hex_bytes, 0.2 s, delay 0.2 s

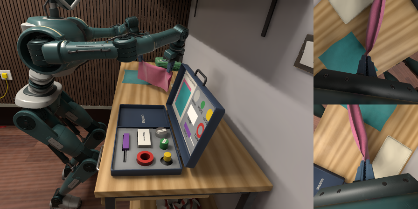R 95 312 984, -12 95 28, 67 -13 73, 3. L -69 310 1137, 29 95 -8, -67 15 -73, 3. Base. Camera 474, 4 47 88, 100 -8 0

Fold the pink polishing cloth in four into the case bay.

7DB6E08A47407EE7DCF397D092889B8C17E4831FFF800800800
